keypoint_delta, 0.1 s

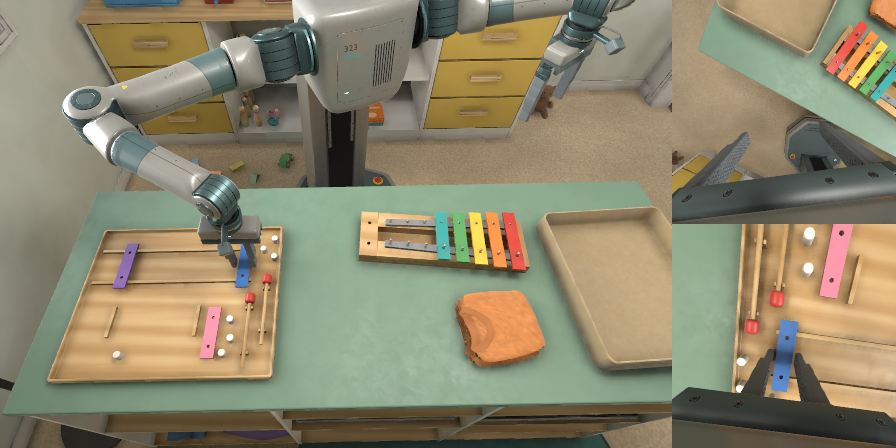R -242 851 479, 0 100 0, -100 0 -1, 38. L 508 631 800, 0 100 0, -79 0 -61, 128. Base. Camera 1658, -1 82 57, 100 1 0

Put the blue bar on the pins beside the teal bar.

R500500500 L500500500 B500500500
